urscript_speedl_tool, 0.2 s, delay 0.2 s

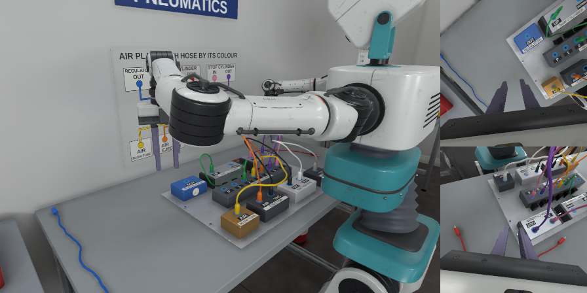R 256 374 1163, 9 82 -57, -98 -1 -18, 27. L -141 291 682, 0 100 0, 96 0 29, 36. Base. Camera 462, 0 33 94, 100 -1 0

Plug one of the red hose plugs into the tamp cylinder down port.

speedl(in_tool([0.005, -0.230, 0.015, 0.35, 0.22, -0.46]), a=5) # right
rq_move(184) # right
speedl(in_tool([0.000, 0.000, 0.000, 0.00, 0.00, 0.00]), a=5) # left
rq_move(184) # left
set_base([0.000, 0.000, 0.00])
